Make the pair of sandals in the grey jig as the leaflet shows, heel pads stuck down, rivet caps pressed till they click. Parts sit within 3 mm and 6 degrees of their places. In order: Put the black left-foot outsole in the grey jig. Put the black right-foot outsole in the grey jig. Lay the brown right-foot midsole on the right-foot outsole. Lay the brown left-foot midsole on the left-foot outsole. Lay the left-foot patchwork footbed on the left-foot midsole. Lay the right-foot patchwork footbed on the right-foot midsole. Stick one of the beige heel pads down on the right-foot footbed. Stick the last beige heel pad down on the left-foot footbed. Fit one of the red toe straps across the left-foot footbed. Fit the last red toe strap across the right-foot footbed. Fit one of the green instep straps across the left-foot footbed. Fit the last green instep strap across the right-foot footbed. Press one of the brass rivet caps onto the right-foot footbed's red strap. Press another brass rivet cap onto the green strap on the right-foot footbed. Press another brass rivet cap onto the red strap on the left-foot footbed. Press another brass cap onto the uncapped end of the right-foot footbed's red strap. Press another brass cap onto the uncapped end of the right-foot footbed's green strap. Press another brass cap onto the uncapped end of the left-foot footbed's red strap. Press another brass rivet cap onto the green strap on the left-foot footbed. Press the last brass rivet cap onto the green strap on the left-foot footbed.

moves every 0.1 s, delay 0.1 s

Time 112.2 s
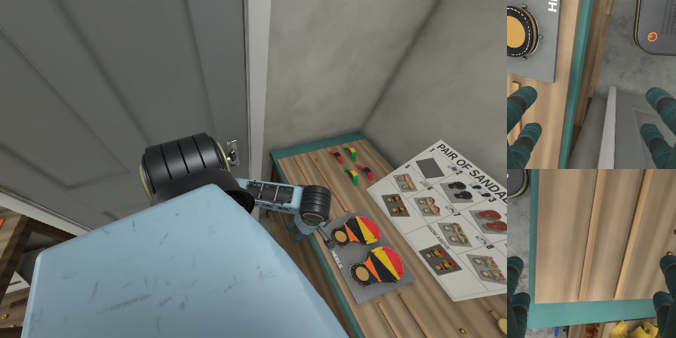C553 R605643196523596512586474544112t518434631i519566631m481566631r481434631e550588126 L544651301516598508412518456092t518554631i519446631m481445631r481554631e463611318 E563553

B504471575
B504471573
B504472570
B504474566
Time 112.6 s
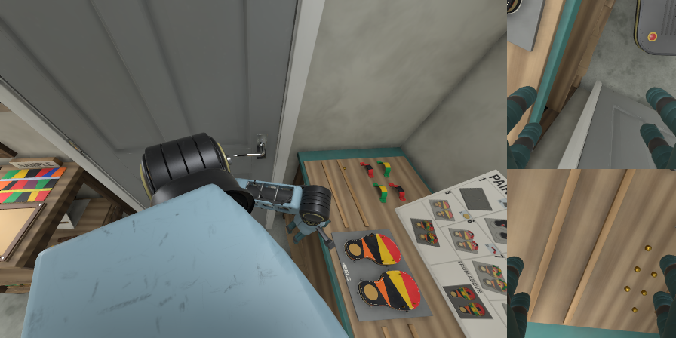C553 R605643196524596512586474544112t518434631i519566631m481566631r481434631e546588125 L544652301516598508412518456092t518554631i519446631m481445631r481554631e465611320 E563553

B504476562
B503478557
B502480552
B502481548
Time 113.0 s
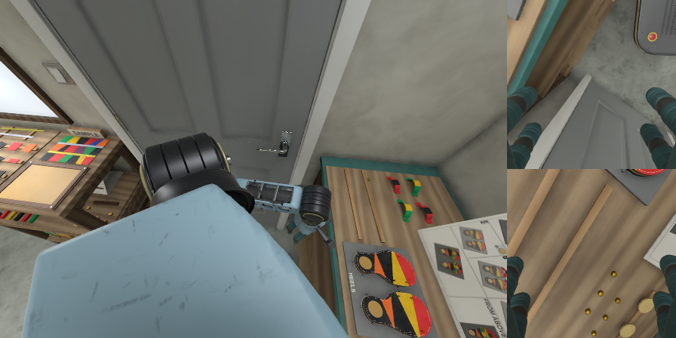C553 R604643196523596512586474544112t518434631i519566631m481566631r481434631e549588125 L544652301516598508412518456092t518554631i519446631m481445631r481554631e463611318 E563553

B502483543
B502486537
B502488531
B501490525
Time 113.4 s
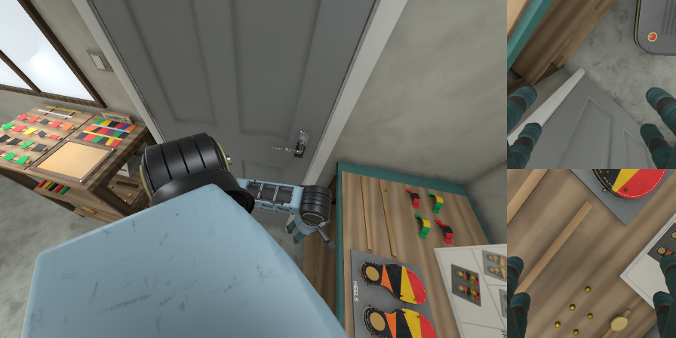C553 R604643196523596512586474544112t518434631i519566631m481566631r481434631e550588126 L544652301516598508412518456092t518554631i519446631m481445631r481554631e463611318 E563553

B500492519
B500495513
B501498507
hold
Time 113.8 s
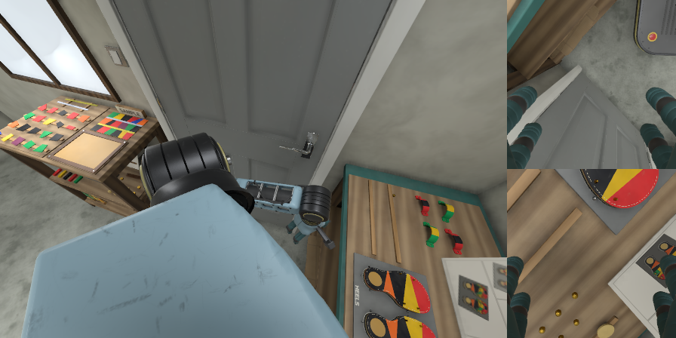C553 R604643196524596512586473544112t518434631i519566631m481566631r481434631e550588126 L544651301516598508412518456092t518554631i519446631m481445631r481554631e463611319 E563553

hold
hold
hold
hold
